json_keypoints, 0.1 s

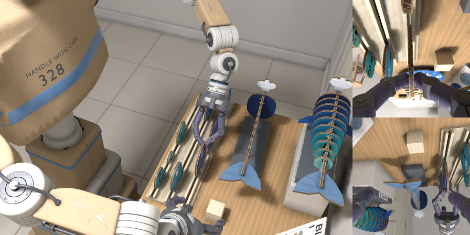R 543 -160 208, 11 74 -67, -99 15 0, 89, tips 0 -53 146, 0 53 146. L 453 106 128, 4 -66 -75, 100 7 0, 1, tips 0 9 145, 0 -8 146. Base. Camera 678 -601 1007, -28 63 -73, 91 41 0
{"right": {"points": [530.0, -248.5, 288.6, 597.2, -168.5, 208.1, 489.0, -151.9, 208.7], "thumb": [0.0, -53.4, 145.8], "index": [0.0, 52.7, 146.3]}, "left": {"points": [447.9, 185.3, 217.9, 463.5, 106.4, 128.3, 443.0, 105.0, 128.3], "thumb": [0.0, 9.2, 145.4], "index": [0.0, -7.9, 146.1]}, "base": [0.0, 0.0, 0.000]}

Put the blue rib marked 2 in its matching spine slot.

{"right": {"points": [529.8, -248.3, 288.8, 597.0, -168.6, 208.1, 489.0, -151.8, 208.7], "thumb": [0.0, -53.5, 145.8], "index": [0.0, 53.0, 146.3]}, "left": {"points": [438.6, 185.6, 248.0, 463.0, 109.0, 158.4, 443.3, 105.3, 158.4], "thumb": [0.0, -2.0, 140.3], "index": [0.0, 10.3, 136.8]}, "base": [0.0, 0.1, 0.000]}
